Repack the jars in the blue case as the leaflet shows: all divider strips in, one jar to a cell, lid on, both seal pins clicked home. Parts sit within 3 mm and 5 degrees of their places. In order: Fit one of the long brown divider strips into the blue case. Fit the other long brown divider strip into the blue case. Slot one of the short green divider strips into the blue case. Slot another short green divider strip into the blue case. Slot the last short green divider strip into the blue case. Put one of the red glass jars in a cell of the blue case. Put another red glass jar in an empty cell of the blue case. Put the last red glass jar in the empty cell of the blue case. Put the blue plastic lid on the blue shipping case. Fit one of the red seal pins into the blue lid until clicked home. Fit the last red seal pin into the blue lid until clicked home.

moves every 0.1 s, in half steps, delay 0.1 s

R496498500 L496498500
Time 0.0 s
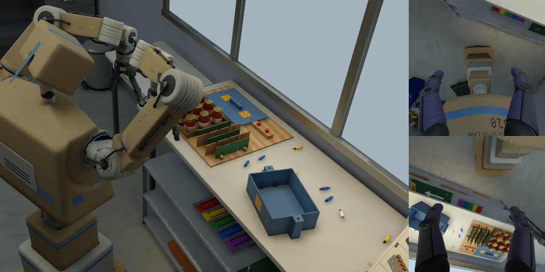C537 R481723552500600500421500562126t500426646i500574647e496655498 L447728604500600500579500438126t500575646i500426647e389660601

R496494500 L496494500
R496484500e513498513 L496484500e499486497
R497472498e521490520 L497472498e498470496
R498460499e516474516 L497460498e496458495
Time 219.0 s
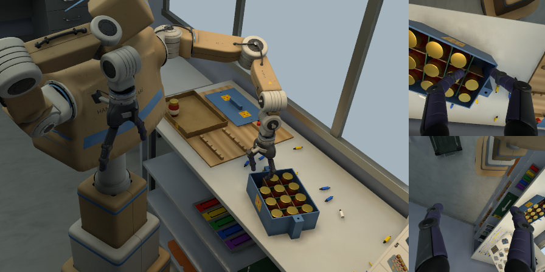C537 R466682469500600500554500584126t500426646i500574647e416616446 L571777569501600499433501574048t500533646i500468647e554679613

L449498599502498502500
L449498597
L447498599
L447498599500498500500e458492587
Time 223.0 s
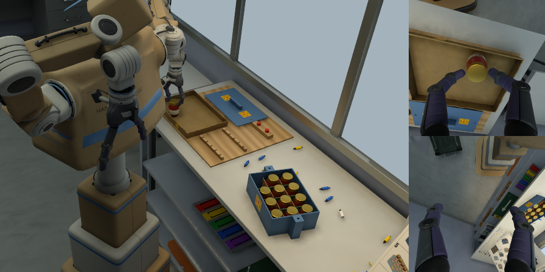C537 R466682469500600500554500584126t500426646i500574647e416616446 L487787694500600500426500568042t500529646i500470647e466667679

Lt500495500i500505500
Lt500500501i500501500
Lt500495498i500510497
Lt500488496i500519494
Lt500483494i500525491
hold
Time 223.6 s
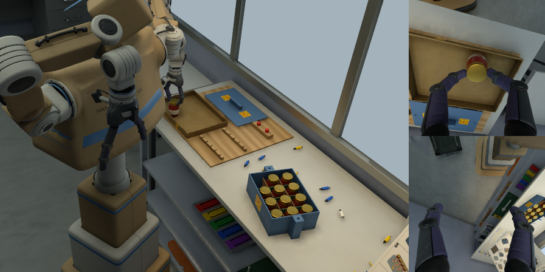C537 R466682469500600500554500584126t500426646i500574647e416616446 L487787694500600500426500568035t500526646i500474646e466667679

Lt500483494i500524491
hold
Lt500483495
L498490500
L498460500
L498424498
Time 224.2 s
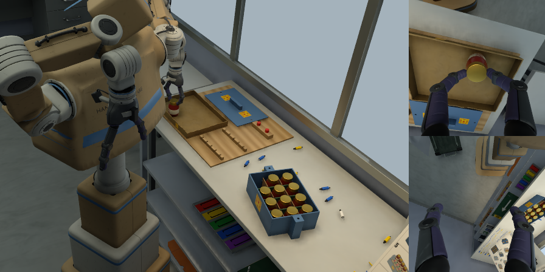C537 R466682469500600500554500584126t500426646i500574647e416616446 L487786694500600500426500568034t500525646i500475646e466667679

L507400489e510404482
L516394475e536390475
L535420446500498500500e561404475
L553450422500494500500e574436480
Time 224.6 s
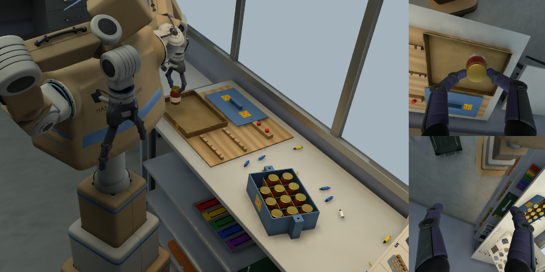C537 R465682469500600500554500584126t500426646i500574647e416616446 L490765689499600501426499567034t500525646i500475646e472644674

L564476406e573466488
L565492404498494500500e558492497
L563498404498494500500e555508502
L563496404500496500500e559516503
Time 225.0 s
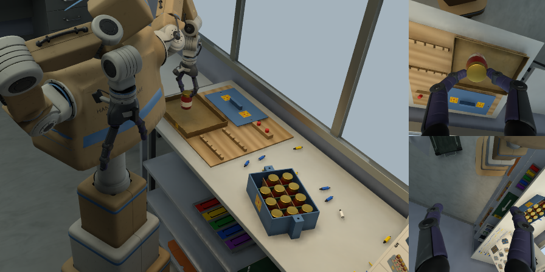C537 R466682469500600500554500584126t500426646i500574647e416616446 L504763670499600501423498564034t500525646i500475646e486640672

L566496400500496500500
L563496404500494500500
L563498404500494500500
L565498402500494500500
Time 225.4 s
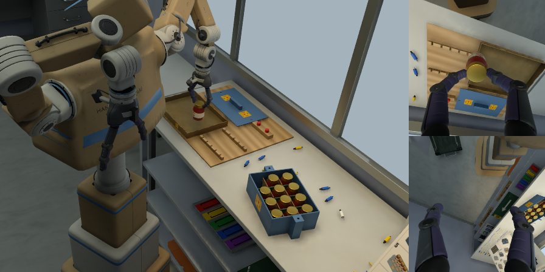C537 R466682469500600500554500584126t500426646i500574647e416616446 L518763650498600502421497561034t500525646i500475646e501646672

L567496402500496500500
L565496404500496500500
L565496402500494500500
L562496407500494500500
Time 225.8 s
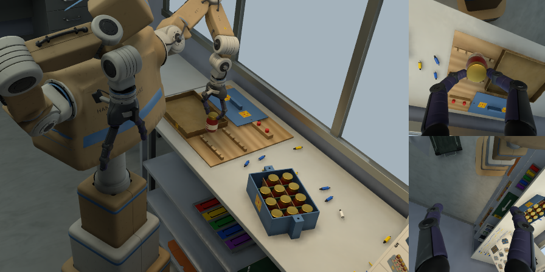C537 R466682469500600500554500584126t500426646i500574647e416616445 L532763630497600502419497559034t500525646i500475646e519662670

L544496432
L523496462502498498500
L512496476
L511498478
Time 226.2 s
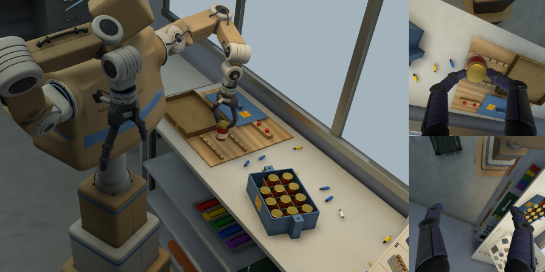C537 R466682469500600500554500584126t500426646i500574647e416616445 L540763620497600502418496557034t500525646i500475646e527676665

L512498476500498500500e520522484
L512498476e522512483
L515496479e523500481
L513496480e523496481
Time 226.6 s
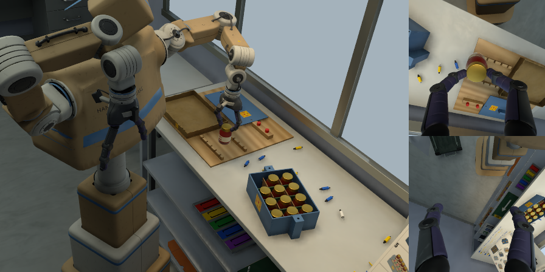C537 R466682469500600500554500584126t500426646i500574647e416616445 L543763615496600502417496556034t500525646i500475646e532679661

L517494471e529494474
L535496444500498500500e549500448
L555494418500494500500e568492417
L563494404502494500500e570488399
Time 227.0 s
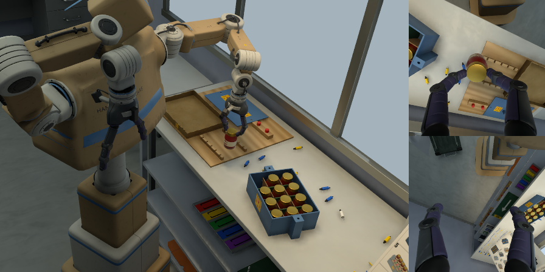C537 R466682469500600500554500584126t500426646i500574647e416616445 L549763607496600502417495555034t500525646i500475646e537679655

L565494402e561478395
L563496404500496500500e549468394
L562494407500494498500e539462390
L562494407500494498500e530470386
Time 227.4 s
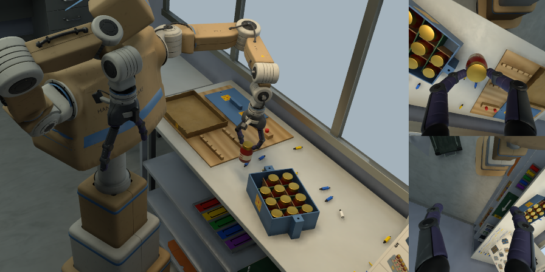C537 R466682469500600500554500584126t500426646i500574647e416616445 L563763587494600503415494552034t500525646i500475646e550674634

L556494414498496498500e518484395
L541496436e509492422
L527496455498498498500e503500443
L511496478
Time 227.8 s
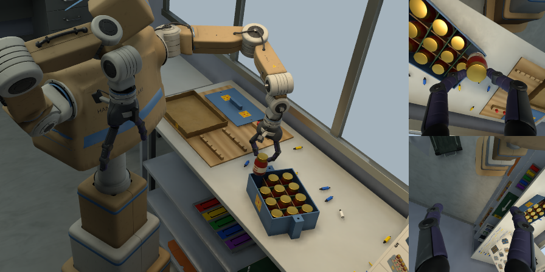C537 R466682469500600500554500584126t500426646i500574647e416616446 L575763570495600503413494550034t500525646i500475646e555670611

hold
hold
hold
hold
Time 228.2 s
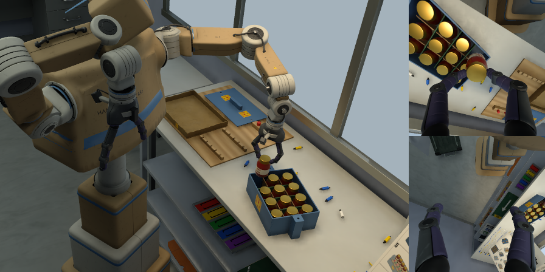C537 R466682469500600500554500584126t500426646i500574647e415616446 L575763569495600503413495549034t500525646i500475646e555670610

hold
L496496501
L495496503
L495496503
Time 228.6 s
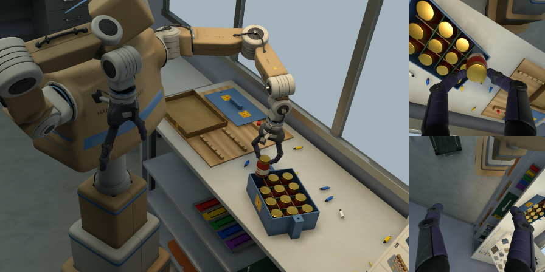C537 R466682469500600500554500584126t500426646i500574647e416617446 L575763569495600503413495549034t500525646i500475646e555670610

hold
hold
L496526499
L495554497502500502500
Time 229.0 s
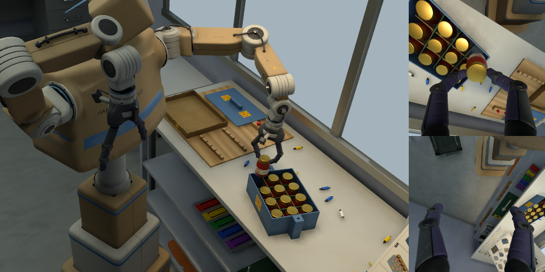C537 R466682469500600500554500584126t500426646i500574647e416616446 L575765569495600503413495549034t500525646i500475646e555671610

L494564499
L496558499
L496562501
L496564501
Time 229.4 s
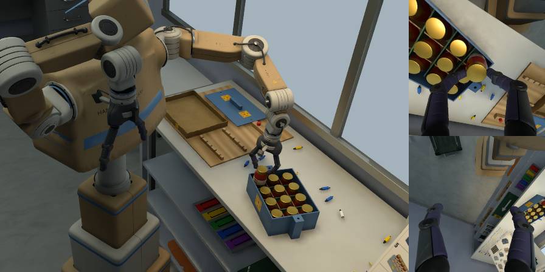C537 R466682469500600500554500584126t500426646i500574647e416617446 L574777569494600504413493549034t500525646i500475646e555678607

L498552502
L498538502
L498520500
hold
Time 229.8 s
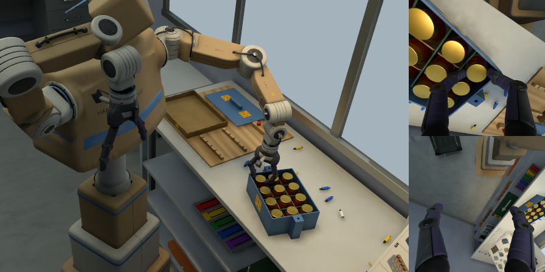C537 R466682469500600500554500584126t500426646i500574647e415617446 L574788569494600503413493549034t500525646i500475646e554685604

hold
hold
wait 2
L498494502
hold
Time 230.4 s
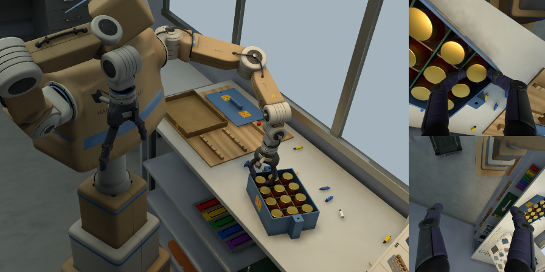C537 R466682469500600500554500584126t500426646i500574647e415617446 L575789569494600503413493549034t500525646i500475646e554686603

hold
hold
L498498500
L498502500t500487496i500518495
L496502499t500496499i500506499
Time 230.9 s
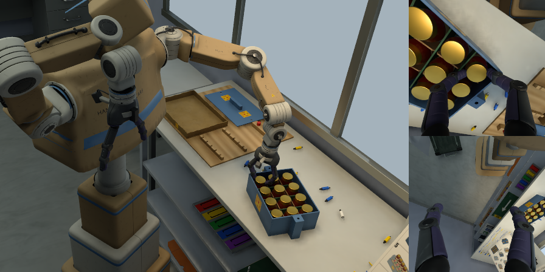C537 R466682469500600500554500584126t500426646i500574647e415617446 L575789569494600503413493549034t500525646i500475646e554687603

Lt500501500i500499500
Lt500503500i500497500
Lt500503500i500496500
L498498502
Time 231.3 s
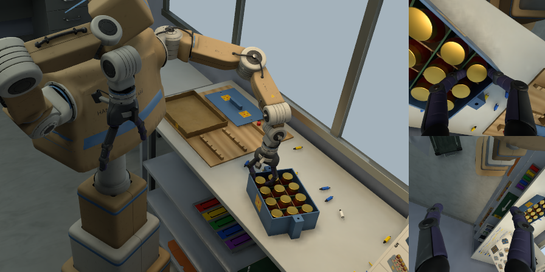C537 R466682469500600500554500584126t500426646i500574647e416617446 L575789569494600503413493549038t500527646i500472646e554687603

Li500499500
Lt500502500
L496492501
L495462505e504474509
L495434513500502500500t500501500i500505500e507456522
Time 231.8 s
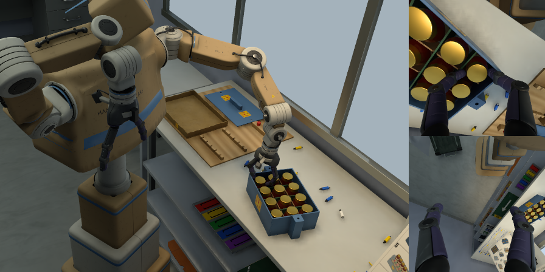C537 R466682469500600500554500584126t500426646i500574647e415617446 L575788569494600503413493549041t500529646i500471647e554685604

L490438535500512500500e502456546
L485460558498522500500i500505500e500466562
L482478578500532500500i500501500e494480572
L482490586500536500500t500495499i500506498e489488575
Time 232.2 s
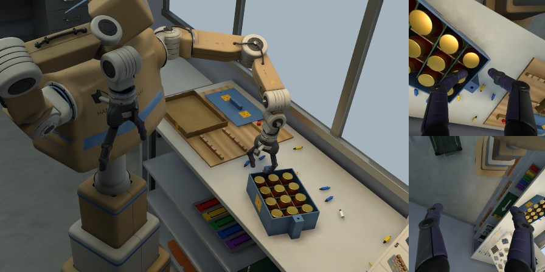C537 R466682469500600500554500584126t500426646i500574647e415616446 L573778578495600503419495558038t500530646i500475646e554677617

L481496592500538500500t500496500i500503500e485488577
L478496596500538500500t500496500e476490581
L478496598498538500500t500497501i500500501e472504588
L478496598500538500500t500497500i500504499
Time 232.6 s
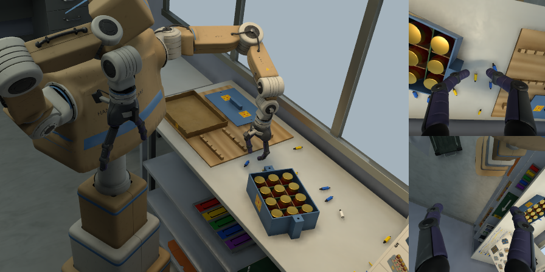C537 R466682469500600500554500584126t500426646i500574647e415617447 L569777595497600504435495576031t500526645i500478646e551675631

L478498598500538500500t500491498i500514496
L478498596500538500500t500497499i500504499
L478496598498540500500t500501500i500496501
L478496598500540500500
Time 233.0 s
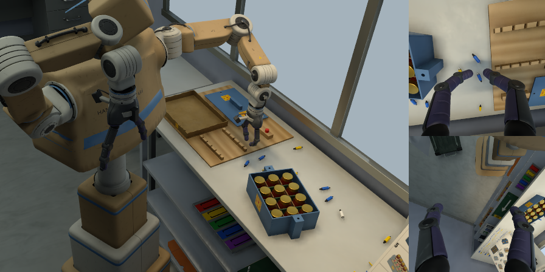C537 R466682469500600500554500584126t500426646i500574647e415616446 L565777615498600503459496591016t500519645i500487644e542676649

L478498598500540500500t500502501
L478496596500538498500
L478496596500538498500
L478496596500538500500
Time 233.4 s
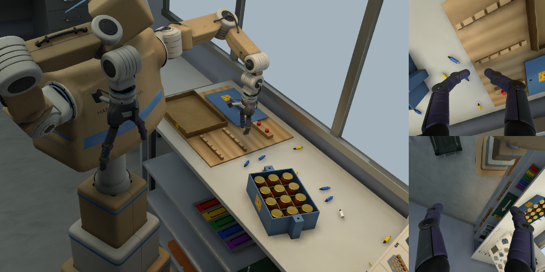C537 R466682469500600500554500584126t500426646i500574647e415616446 L561777638499600503489497599027t500522646i500479646e525678666

L478498598500540500500
L478498598500540500500
L478498596500538500500
L481496594500538500500
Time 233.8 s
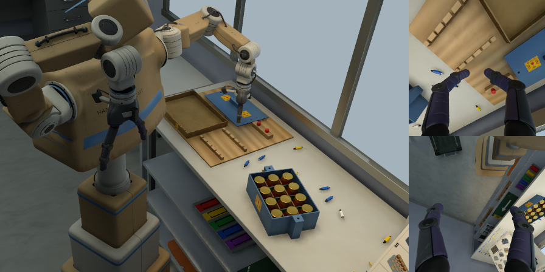C537 R466682469500600500554500584126t500426646i500574647e415617446 L557777656500600502514498599027t500522646i500478646e515679672

L478496596500538500500
L478496596500540500500
L478496598500540500500
L478496596500538500500
